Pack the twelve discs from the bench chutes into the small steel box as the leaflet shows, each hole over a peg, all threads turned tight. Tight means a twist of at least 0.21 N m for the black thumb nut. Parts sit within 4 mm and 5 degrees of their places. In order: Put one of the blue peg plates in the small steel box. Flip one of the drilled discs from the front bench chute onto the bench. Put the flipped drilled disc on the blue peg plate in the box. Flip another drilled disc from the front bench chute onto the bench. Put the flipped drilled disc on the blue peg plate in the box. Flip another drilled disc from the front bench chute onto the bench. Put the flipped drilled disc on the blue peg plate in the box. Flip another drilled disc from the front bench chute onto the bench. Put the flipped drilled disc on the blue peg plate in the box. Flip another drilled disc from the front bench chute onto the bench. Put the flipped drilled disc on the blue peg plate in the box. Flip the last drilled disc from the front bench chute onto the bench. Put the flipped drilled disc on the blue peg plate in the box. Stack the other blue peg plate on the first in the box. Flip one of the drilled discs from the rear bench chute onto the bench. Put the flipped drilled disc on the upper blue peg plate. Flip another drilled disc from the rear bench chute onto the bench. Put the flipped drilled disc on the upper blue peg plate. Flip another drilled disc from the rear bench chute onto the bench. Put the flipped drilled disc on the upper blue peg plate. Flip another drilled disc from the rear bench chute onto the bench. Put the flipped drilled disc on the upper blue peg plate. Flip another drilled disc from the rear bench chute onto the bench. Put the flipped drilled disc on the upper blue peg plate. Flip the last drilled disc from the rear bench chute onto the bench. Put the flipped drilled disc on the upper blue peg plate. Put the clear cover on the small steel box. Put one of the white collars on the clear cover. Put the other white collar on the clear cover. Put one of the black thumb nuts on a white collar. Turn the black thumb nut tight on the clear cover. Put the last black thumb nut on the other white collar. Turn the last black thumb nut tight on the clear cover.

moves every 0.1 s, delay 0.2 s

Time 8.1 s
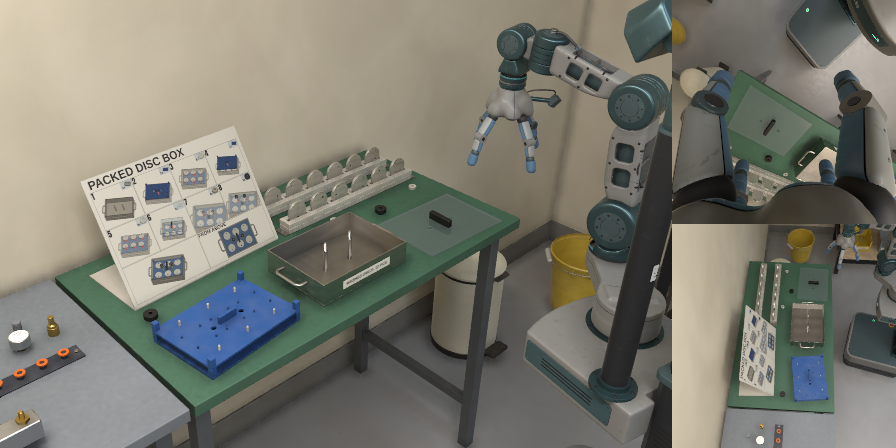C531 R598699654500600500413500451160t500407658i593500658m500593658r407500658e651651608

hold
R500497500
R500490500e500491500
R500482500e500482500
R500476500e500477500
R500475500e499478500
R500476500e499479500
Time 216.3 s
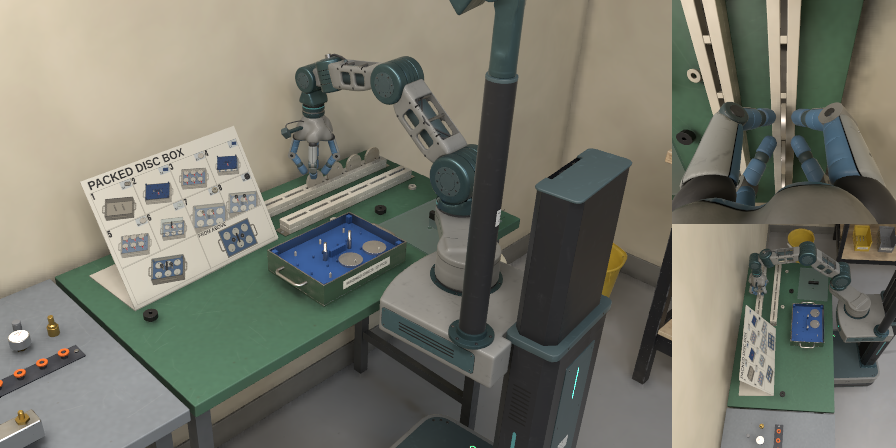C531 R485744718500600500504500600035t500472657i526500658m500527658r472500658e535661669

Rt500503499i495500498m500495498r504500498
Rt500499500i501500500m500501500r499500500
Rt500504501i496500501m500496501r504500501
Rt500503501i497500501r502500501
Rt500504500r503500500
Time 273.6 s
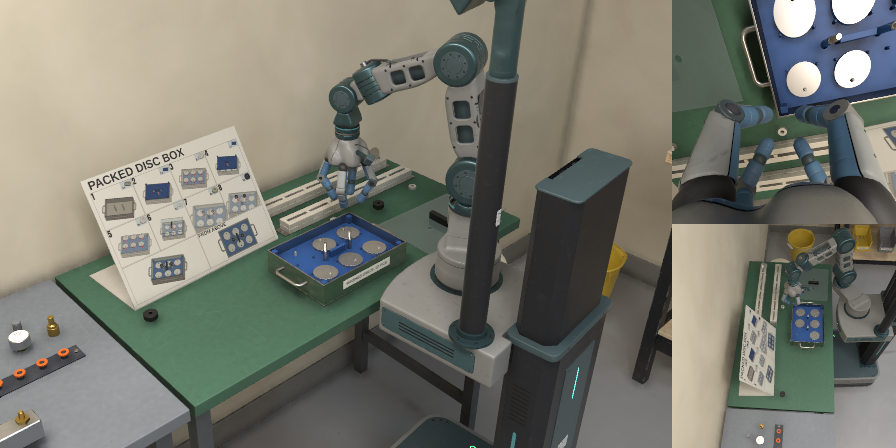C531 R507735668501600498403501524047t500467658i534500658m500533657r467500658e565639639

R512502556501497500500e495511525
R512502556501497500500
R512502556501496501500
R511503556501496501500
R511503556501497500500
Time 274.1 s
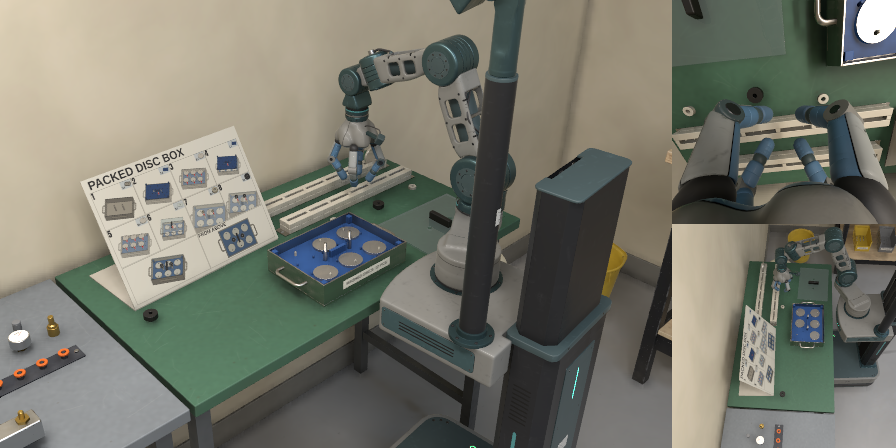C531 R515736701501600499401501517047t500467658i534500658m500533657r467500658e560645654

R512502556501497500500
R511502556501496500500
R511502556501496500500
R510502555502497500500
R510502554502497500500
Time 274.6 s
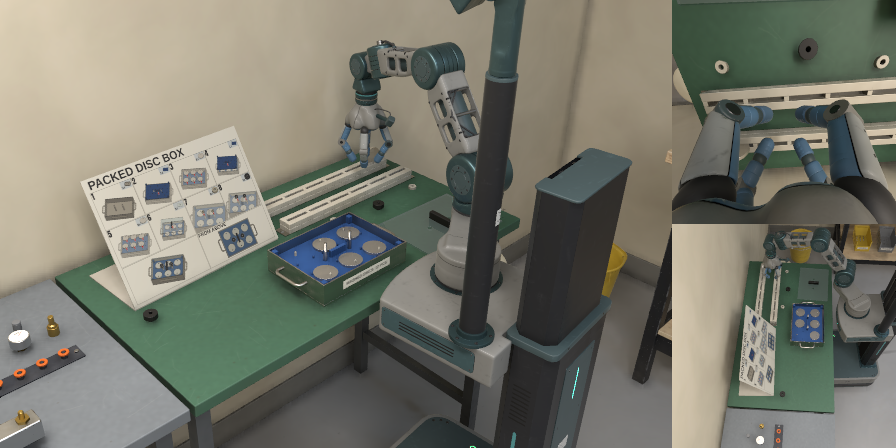C531 R522737730500600498400500510047t500467658i534500658m500533657r467500658e556656673

R509502550501497500500
R506504538501498500500
R502505524501499500500
R500503511
hold
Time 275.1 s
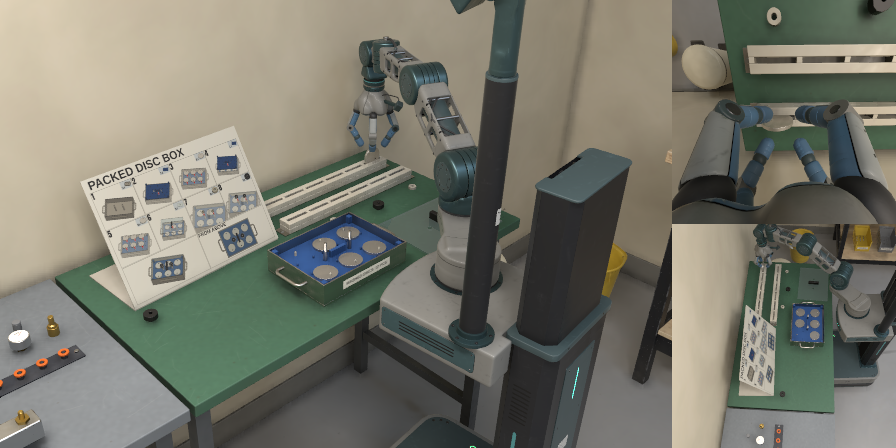C531 R527738754500600499400500505047t500467658i534500658m500533657r467500658e552671687

hold
hold
hold
hold
R499507500500499500500t500505500i494500500m500495501r506500500
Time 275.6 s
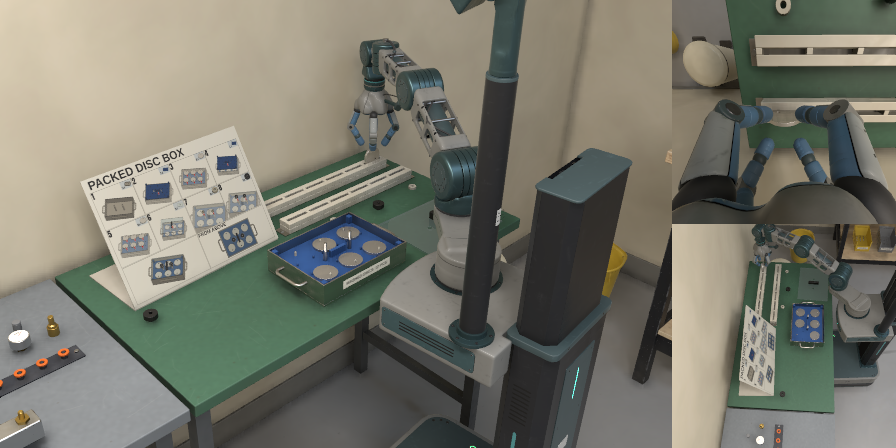C531 R527739756500600499400500505047t500467658i534500658m500533657r467500658e550674688

R498514500m500491501
R498517500t500505500i494500500m500495500r506500500
R499514500501500501500t500505500i494500500m500495500r506500500
R500509500t500502499i496500498m500496498r504500498
Rt500505498i492500497m500490497r508500497
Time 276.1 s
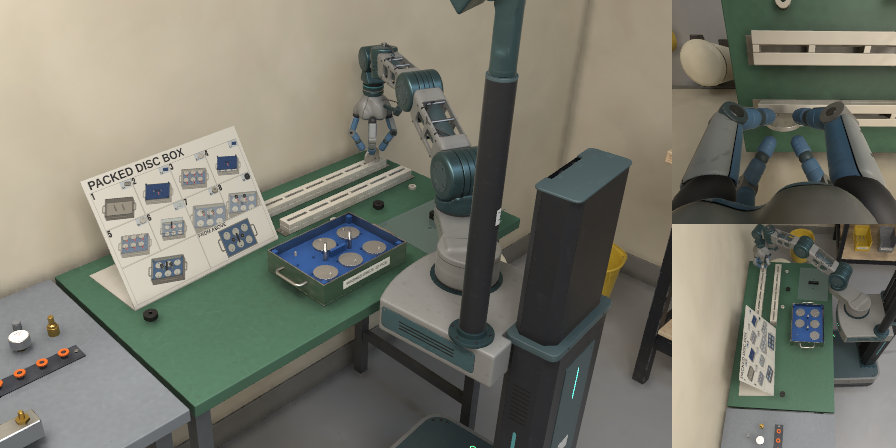C531 R526744756500600499400500504036t500472658i528500658m500527658r472500658e550675689

Rt500502499i497500499m500497499r503500499
Rt500504499i494500498m500495498r506500498
Rt500502502i499500502m500499502r501500502
Ri499500502r501500502
Rt500503501i499500502m500499502r501500502
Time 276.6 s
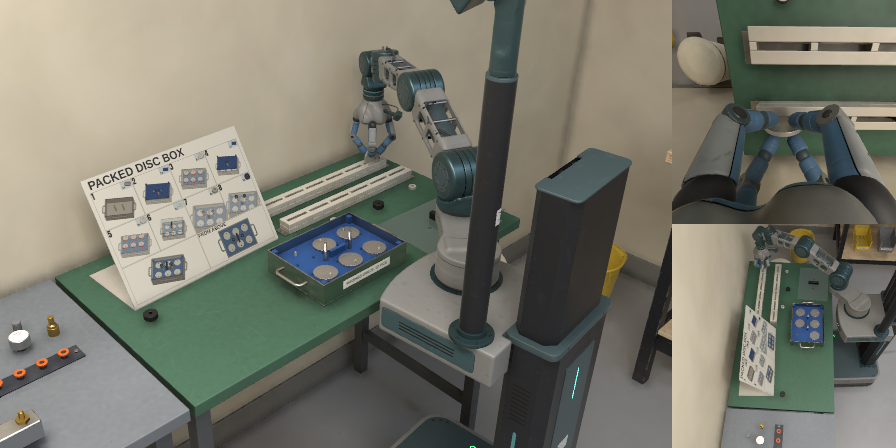C531 R526746756499600500400499504023t500478656i520500656m500519656r480500656e551675689

Rt500506499i496500500m500496500r504500500
Rt500506500i495500500m500495500r505500500
Rt500505500i495500500m500495500r505500500
Rt500501500i499500500m500499500r501500500
Rt500504497i493500496m500493496r507500496
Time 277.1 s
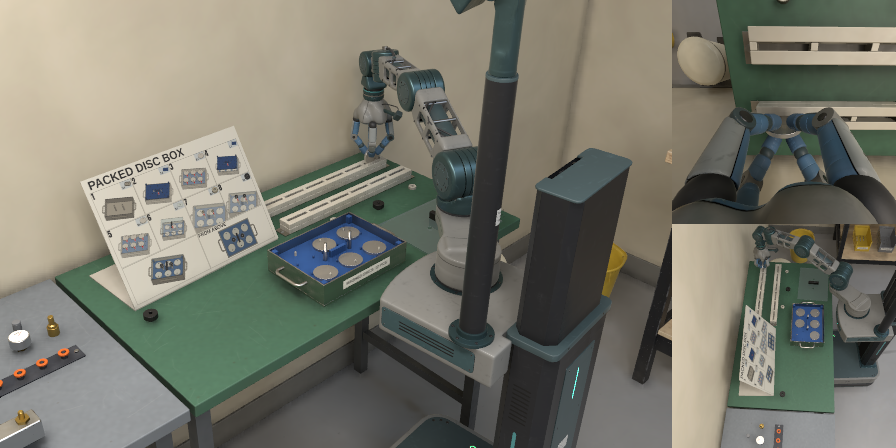C531 R526746756499600500400499504015t500483657i517500658m500517658r483500657e551675689

Rt500508495i486500492m500486492r514500492
Rt500511493i482500489m500482489r518500489
R500498499i483500491r516500491
R501489498t500510495i484500491m500484491e503498498
R502482495501500501500
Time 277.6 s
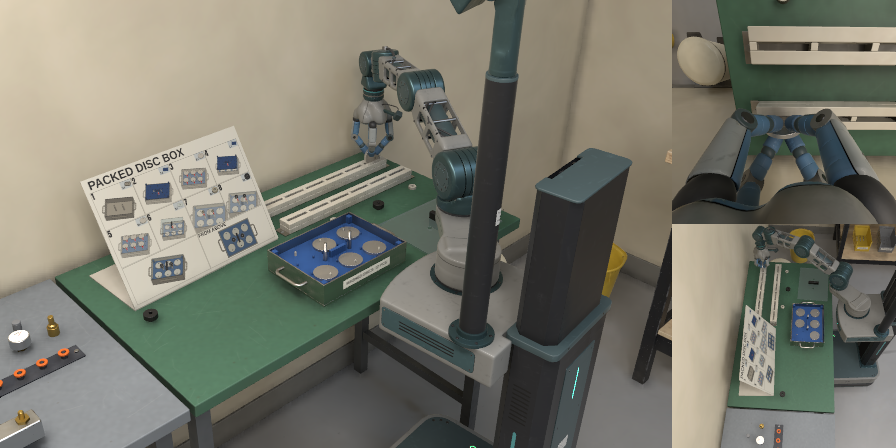C531 R526746756499600500400499504010t500485656i515500657m500514657r486500656e551675689

R508484484504500503500
R513492471506500505500
R517496460508500508500
R519498453509500510500
R522499447510500510500
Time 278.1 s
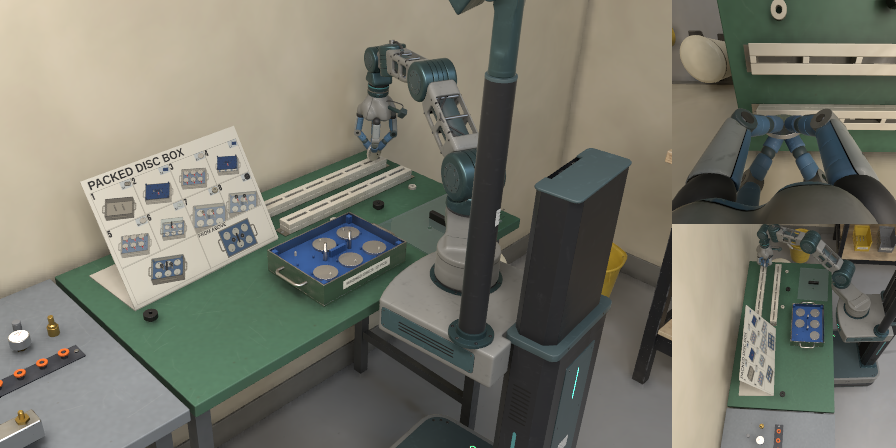C531 R529740750496600506400496504009t500486656i515500656m500514656r486500656e559664681

R524499444510500511500
R523500445510500511500
R523501446510500511500
R521504451509500509500
R517509461507500507500
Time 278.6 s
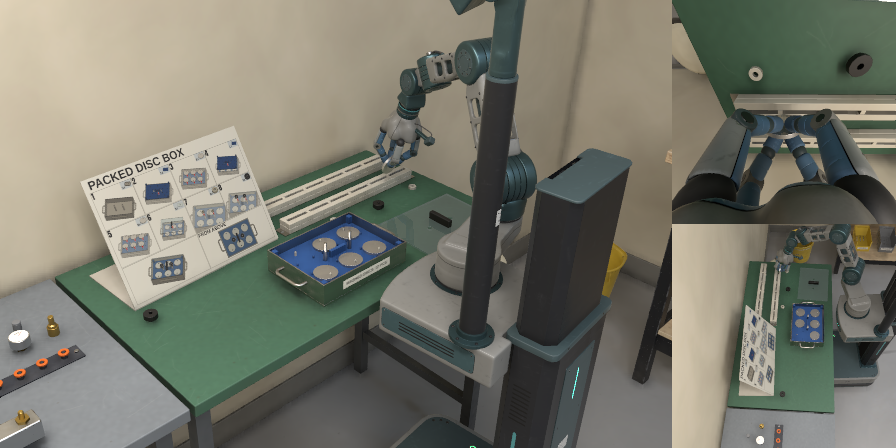C531 R540740724478594525403477501009t500486656i515500656m500514656r486500656e582644651

R511515473504499505500
R507519484502499503500
R504519491501500502500
R502518495e500505508
R501515498
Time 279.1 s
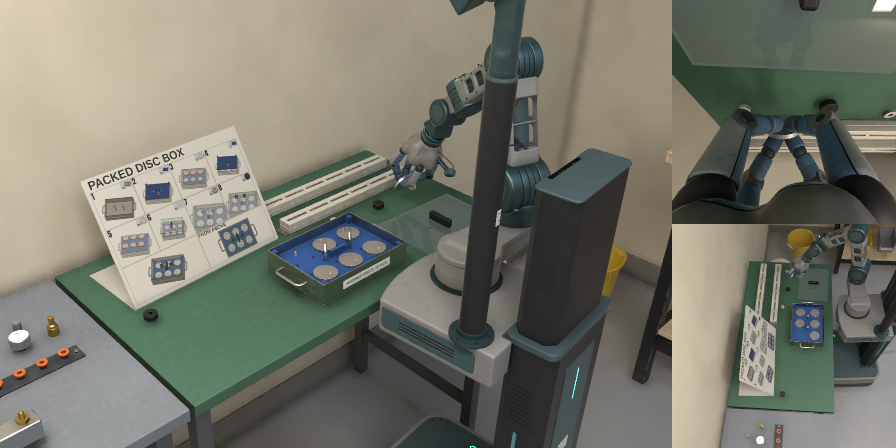C531 R547746706467587536406465497009t500486656i515500656m500514656r486500656e592639637

R501507499
hold
R499500500501500500500
R500500500
hold
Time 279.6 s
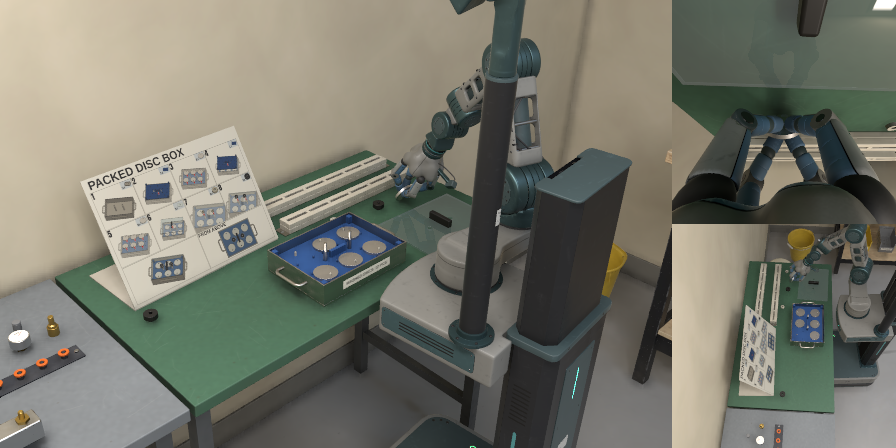C531 R548751705466587536406465497009t500486656i515500656m500514656r486500656e592641639

R500500501498500499500t500506497i490500495m500490495r509500495
R498501502495500496500t500501499i498500499m500498499r502500499
R496503504493500493500t500498500i502500500m500502500r498500500
R496504504491500492500t500496500i504500500m500504500r496500500
R496505504491500492500t500492500i508500500m500509500r492500500
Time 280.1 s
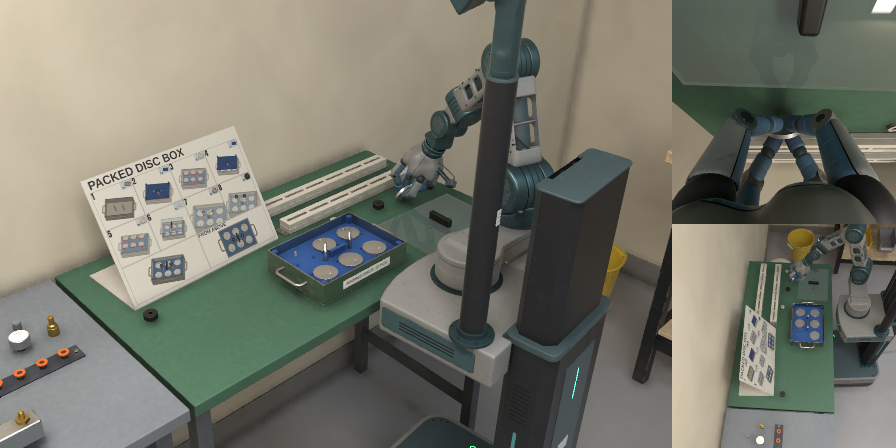C531 R548751705468588534406467498010t500485656i515500657m500514657r485500656e591641640

R496504505491500491500t500477500i522500500m500524500r477500500
R495503505491500491500t500476501i524500500m500524500r476500501
R495504504491500491500t500485501i516500500m500516500r483500501
R496504504491500492500r493500500
R496504505491500492500
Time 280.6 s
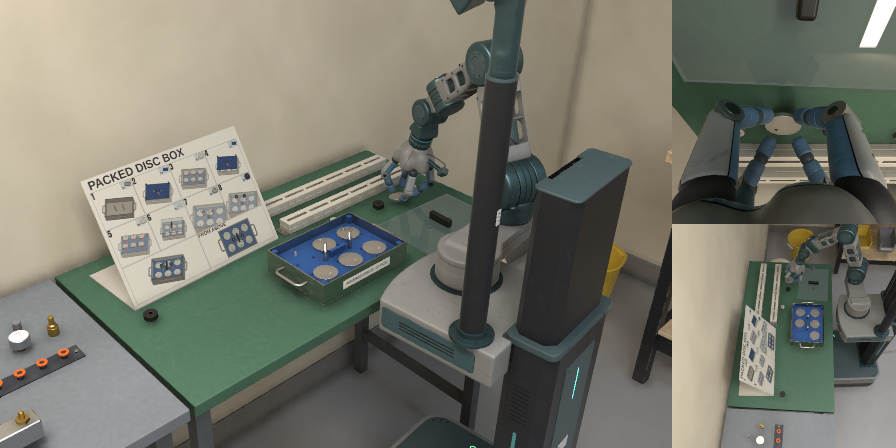C531 R546754707484597518402483503058t500460657i537500657m500537657r463500657e582643649

R496504504491500492500t500501500
R496504504492500492500
R497503503494500493500
hold
R499500500499500499500
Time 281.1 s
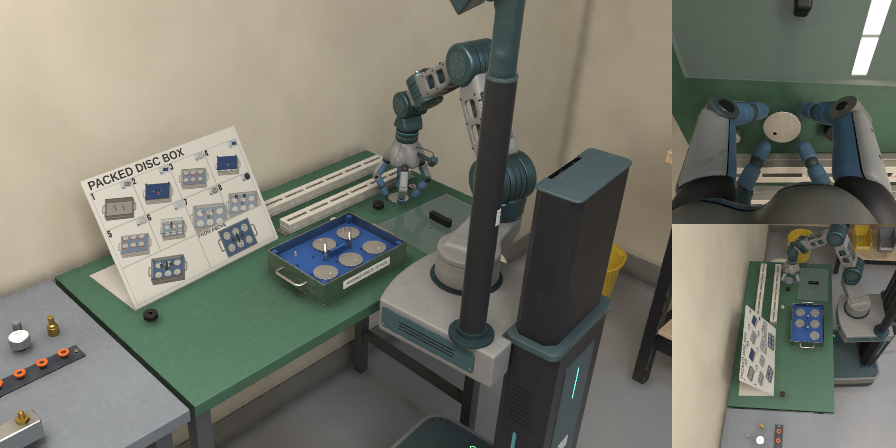C531 R544756709496600503400496504062t500459657i541500657m500541657r459500657e575647657

hold
hold
hold
hold
R500501501500509500500t500505500i496500500m500496500r504500500
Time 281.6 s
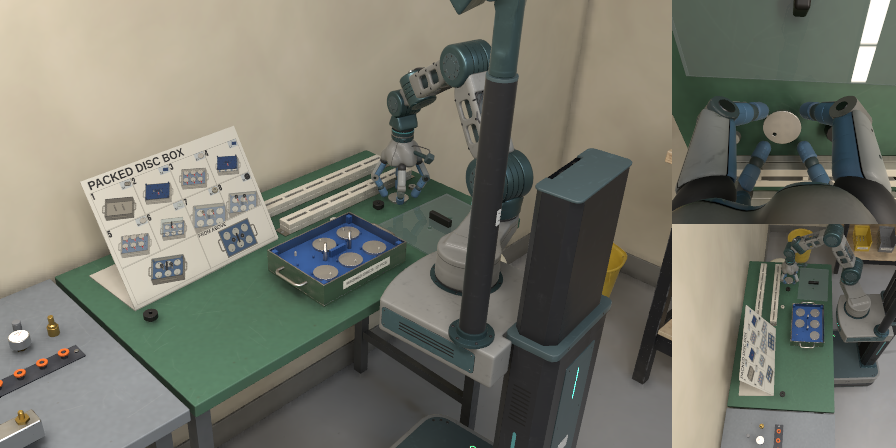C531 R544756709500600500400500504062t500460657i541500657m500541657r459500657e572648659

R500502502500519500500
R499502503500528500500m500496500
R499502504500532500500
R499504503500526500500t500505498i492500498m500492498r508500498
R499505502500516500500t500502500i498500500m500498500r502500500
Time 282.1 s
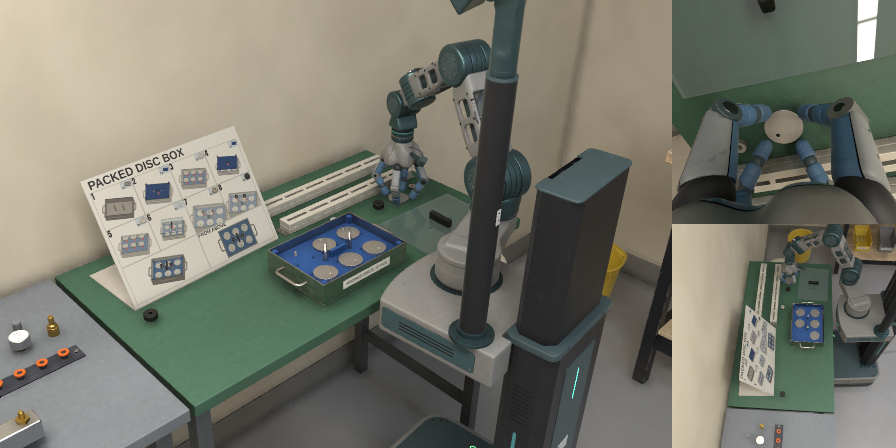C531 R544757710500600500406500534053t500464657i537500657m500537657r463500657e572648659

Rt500506499i492500498m500492498r509500498
R500501500t500497501i502500501m500503501r498500501
R500501500500500500500i503500502m500504502r497500502
Rt500496501m500505502r495500502
Rt500497501i504500502r496500502
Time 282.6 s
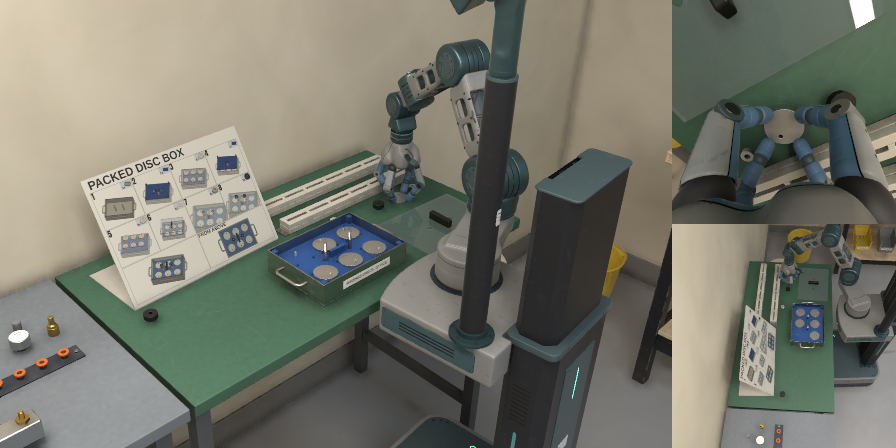C531 R543758711500600500415500553047t500467657i533500656m500532656r468500656e570648661

R500501500t500504500i501500500m500496500r499500500
Rt500505500i499500500m500494500r501500500
Rt500501499i497500499m500498499r502500499
Rt500503499i492500498m500494498r507500498
Rt500505498i490500497m500491497r510500497
Rm500491497
R500500500r507500498
Rt500504499i493500498m500494498r506500498
